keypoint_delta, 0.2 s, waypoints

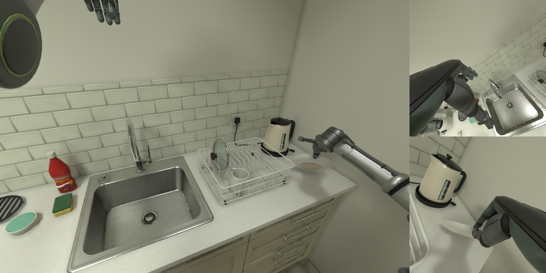R 550 505 718, 16 96 23, 52 -28 80, 0, tips 17 46 146, 20 59 147, 8 54 75, -12 51 67, -26 50 60. L -227 -52 522, 0 100 0, 37 0 -93, 114, tips 18 13 147, 25 -124 148, 5 -124 149, -15 -125 145, -33 -123 122. Camera 842, 0 49 87, 100 0 0

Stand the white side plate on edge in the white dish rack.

R518463530470505467476510475t505527488i505473485m500499500r500500500l501499500 L500500500500500499500501499
